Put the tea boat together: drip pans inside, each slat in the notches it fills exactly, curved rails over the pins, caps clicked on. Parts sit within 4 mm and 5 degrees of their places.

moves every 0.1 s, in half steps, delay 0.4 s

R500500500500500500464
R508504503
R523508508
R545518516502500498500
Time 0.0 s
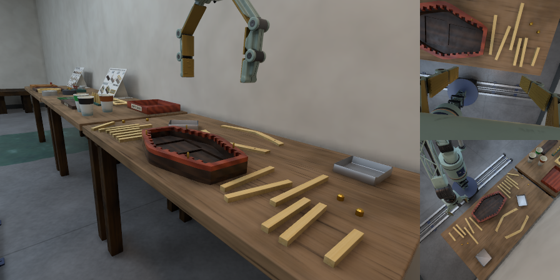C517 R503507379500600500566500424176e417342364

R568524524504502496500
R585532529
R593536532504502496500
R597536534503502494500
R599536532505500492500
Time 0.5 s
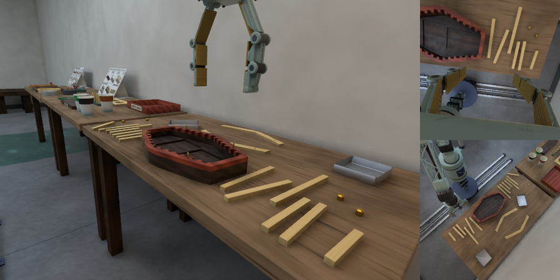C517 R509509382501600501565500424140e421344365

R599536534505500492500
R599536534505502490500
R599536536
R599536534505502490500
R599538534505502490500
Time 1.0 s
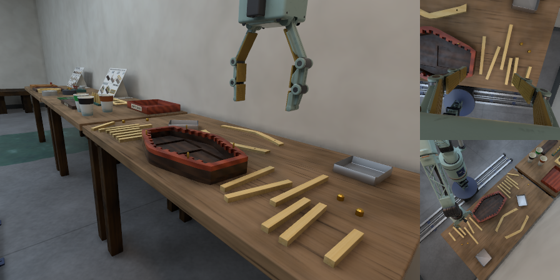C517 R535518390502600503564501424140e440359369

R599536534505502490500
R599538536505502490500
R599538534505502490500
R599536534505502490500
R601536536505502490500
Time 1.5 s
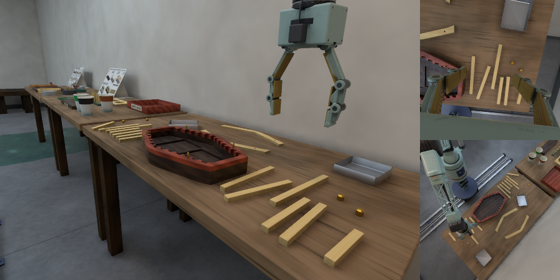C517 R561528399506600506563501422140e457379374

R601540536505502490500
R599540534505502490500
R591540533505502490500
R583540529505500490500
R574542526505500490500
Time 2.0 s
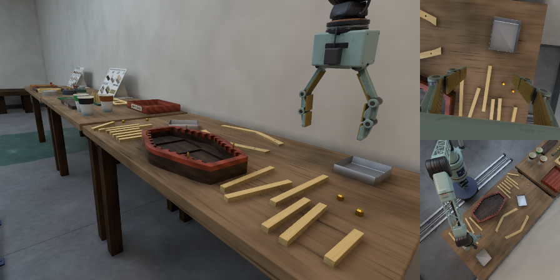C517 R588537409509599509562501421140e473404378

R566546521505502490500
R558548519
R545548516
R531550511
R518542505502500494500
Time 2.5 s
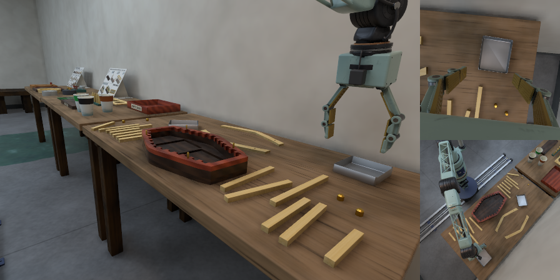C517 R610548416512599511561501421140e485437382

R510528501
R506514502
hold
hold
hold
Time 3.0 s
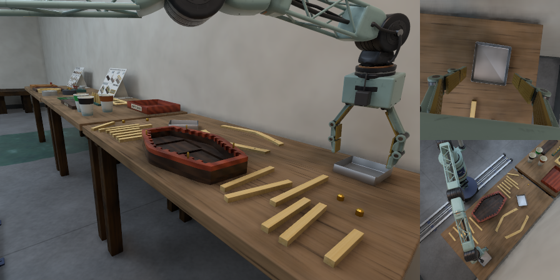C517 R618560419515598512561500421140e490464383

hold
hold
R500512500
R500526502
R500534502
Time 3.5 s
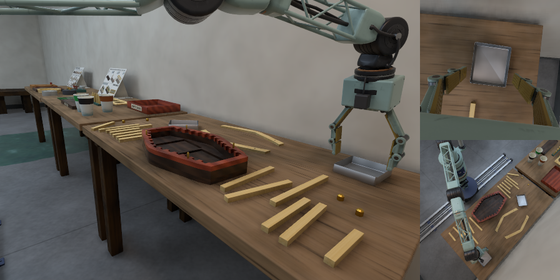C517 R618561419516598512561500421140e490463383

R500530500
R500520500
R500516500
hold
hold
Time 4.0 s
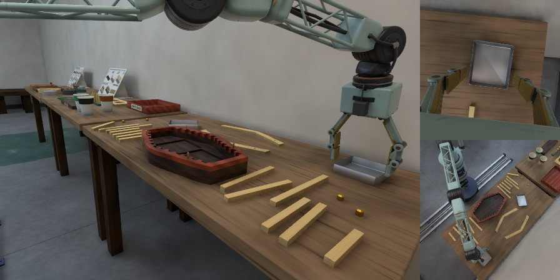C517 R618566419516598512561500421140e490466383

hold
R500500500500500500460
R500500500500500500460
R500500500500500500460
R500500500500500500460
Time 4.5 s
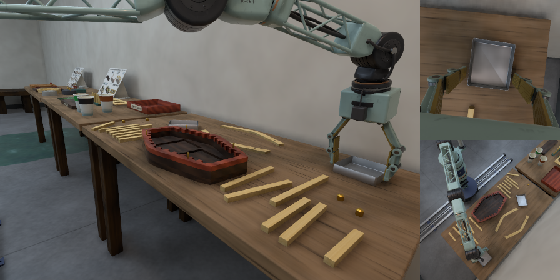C517 R618569419516598512561500421140e490467383

R502502500500500500490
R500502500500500500490
R500502500500500500490
hold
hold
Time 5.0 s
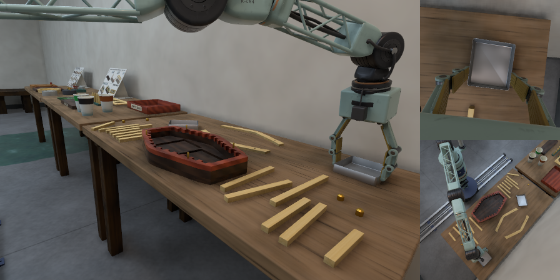C517 R618569419516598512561500421123e490467383

hold
hold
hold
hold
hold
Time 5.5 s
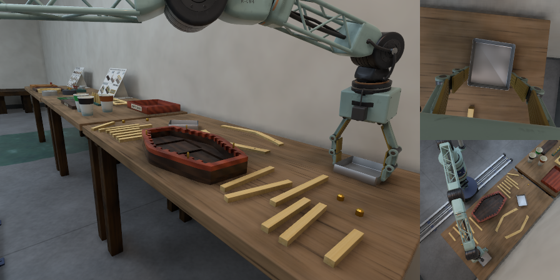C517 R618569419516598512561500421123e490467383

hold
R500486500
R496468500
R484446505
R475434508
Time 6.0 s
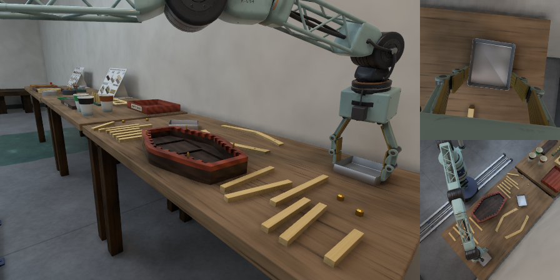C517 R618569419517598512561500421123e490467383

R461432509
R447444512
R435454515
R423458520
R410462524
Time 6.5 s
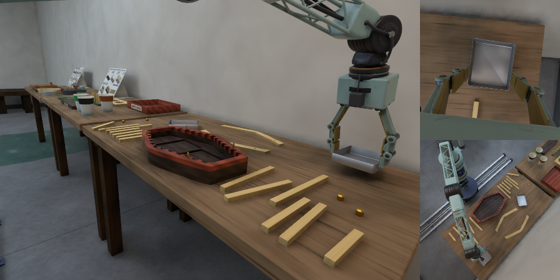C517 R614558421517598513561499421123e488452384

R402470526
R396476527
R392484529
R392486529
R394490529
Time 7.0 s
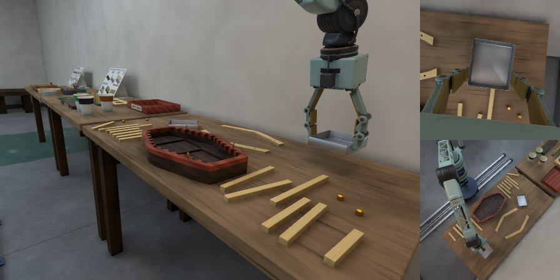C517 R594547426519597513561499421123e477417386

R392494529
R392498529
R392498531
R392498529
R392498529
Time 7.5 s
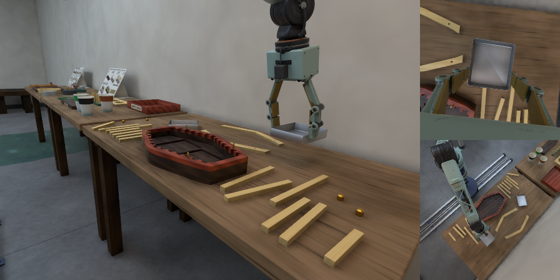C517 R568544433519597513561499420123e462391392

R394498529
R394500531
R392500531
R392498529500500504500
R392500529
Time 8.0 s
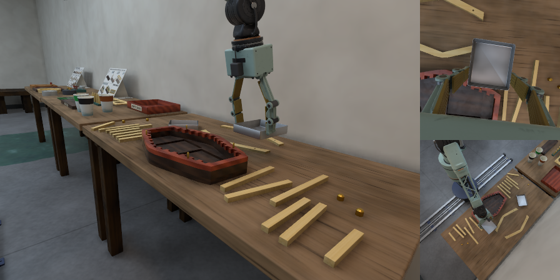C517 R535544441519597513561499421123e448376398

R394500529
R394500529
R392502529
R394508529
R396518529
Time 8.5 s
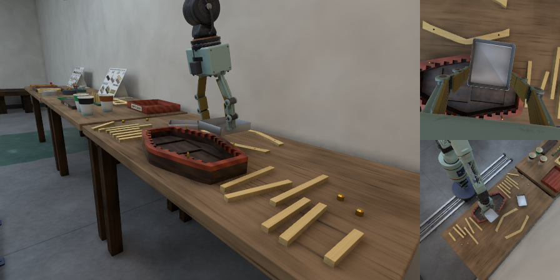C517 R506544449519597513560499420123e433365404

R404530526
R420544523
R443554517
R469556509
R486546503
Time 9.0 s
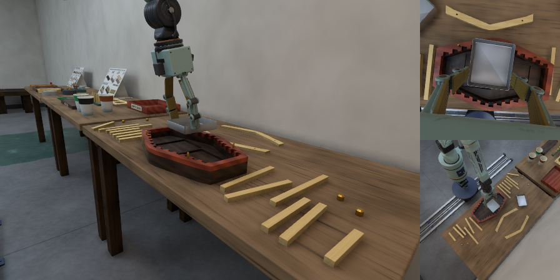C517 R477547457518597513560499420123e420359413

R494532502502500502500
R498516500
hold
R500500500
hold
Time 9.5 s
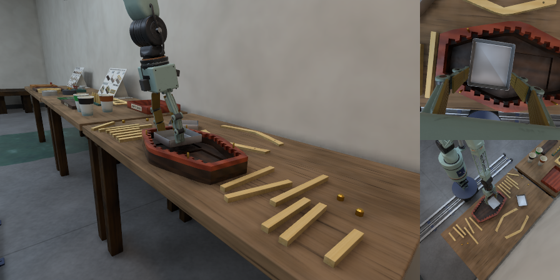C517 R466560460516598513561500421123e421366423

hold
hold
R500502500
R500506500
R500508500
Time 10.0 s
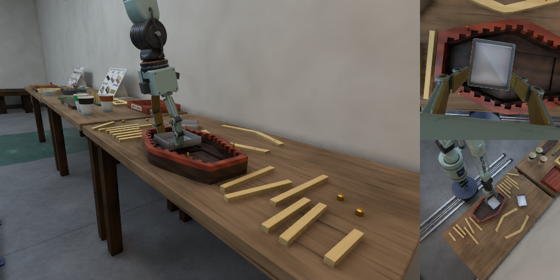C517 R466561460516598513561501420123e422367424

R500508500
R500510500
R500514500
R500514500
R500512500
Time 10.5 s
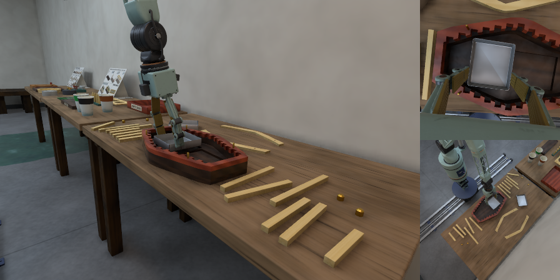C517 R466563460516598513561501421123e423368424

hold
hold
hold
hold
R496504500500500500514
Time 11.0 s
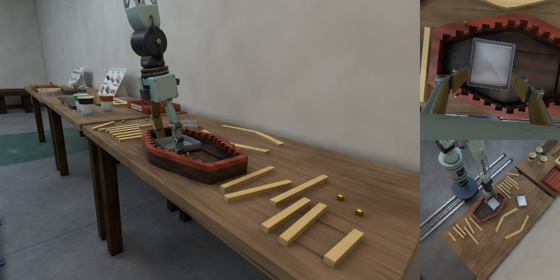C517 R466566460516598513561501421123e425371426

R498502500500500500508
hold
hold
hold
hold
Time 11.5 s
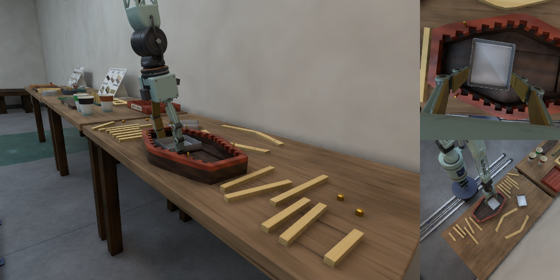C517 R467566460516598513561501421123e426371426

hold
R500488500
R500470502500502500500
R499446514500504500500
R501436534498506502500
R503446564496510504500
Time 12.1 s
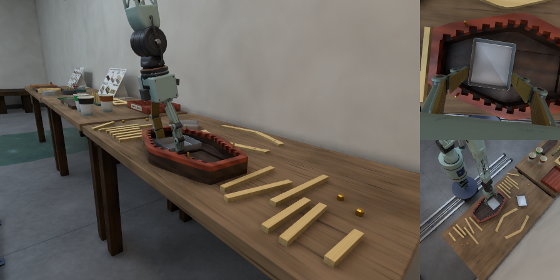C517 R466566460516598513561501421131e425371426

R504468592497516506500
R505486604495518506500
R505490606496518504500
R505492608498518504500
R503496606498518506500
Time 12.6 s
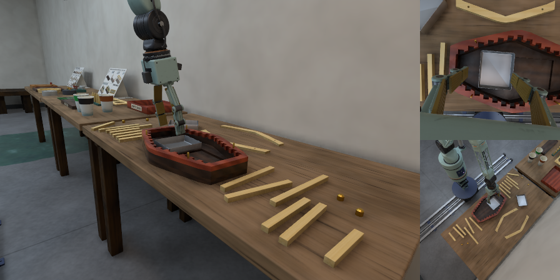C517 R467553470515598511555501417131e417363424

R503500608500518506500
R503502606500518504500
R505502606500518504500
R505502606502518504500
R505506608502518506500
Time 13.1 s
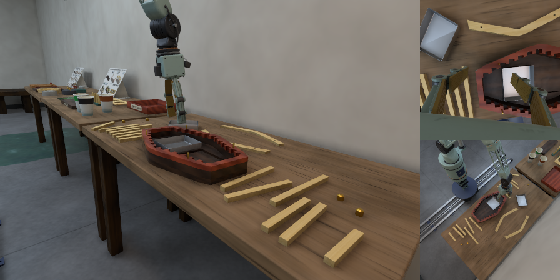C517 R468550499510599504539499408131e412371440

R505506606502518506500
R505512606502518504500
R502514602504518504500
R504520594504516504500
R505524580504514504500
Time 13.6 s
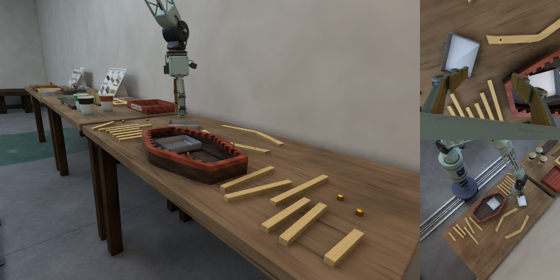C517 R469551528505600500522499402131e412386455

R503530558506510502500
R503534536506506502500
R503528518
R502520506
hold
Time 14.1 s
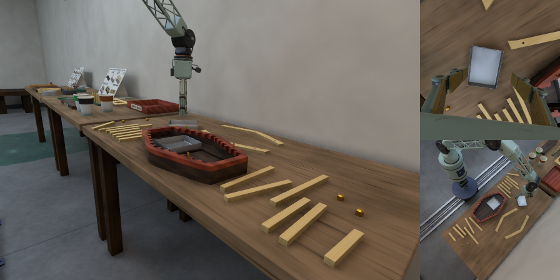C517 R469555553500600498506498400131e413408469

R502504498
hold
R500500500
hold
R500500500
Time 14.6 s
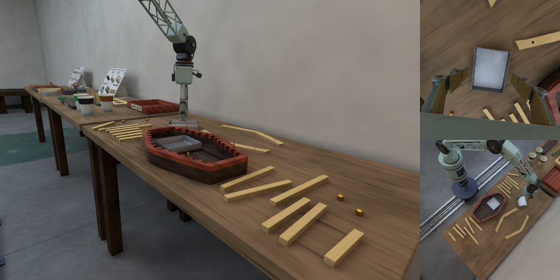C517 R470560556500600500504500400131e415414472

R500504500
R500514500
R500524500
R500532500
R500528500
